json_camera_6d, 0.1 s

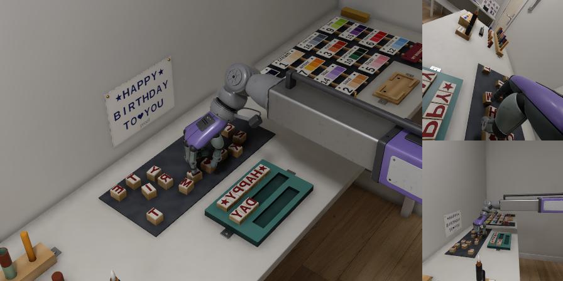R -18 61 1313, 2 77 63, -90 29 -33, 18, tips 15 22 122, 15 73 123, 7 36 86, -8 31 78, -18 33 70. Base. Camera 1743, -2 -77 -64
{"arm": {"position": [-0.018, 0.061, 1.313], "rotation": [0.436, 0.566, -0.700, -0.900, 0.289, -0.326], "gripper": 0.018, "thumb": [0.015, 0.022, 0.122], "index": [0.015, 0.073, 0.123], "middle": [0.007, 0.036, 0.086], "ring": [-0.008, 0.031, 0.078], "little": [-0.018, 0.033, 0.070]}, "base": [0.000, 0.000, 0.000]}

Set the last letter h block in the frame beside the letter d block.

{"arm": {"position": [-0.035, 0.056, 1.328], "rotation": [0.586, 0.505, -0.634, -0.810, 0.384, -0.443], "gripper": 0.018, "thumb": [0.015, 0.022, 0.122], "index": [0.015, 0.073, 0.123], "middle": [0.007, 0.036, 0.086], "ring": [-0.008, 0.031, 0.078], "little": [-0.017, 0.033, 0.071]}, "base": [0.000, 0.000, 0.000]}
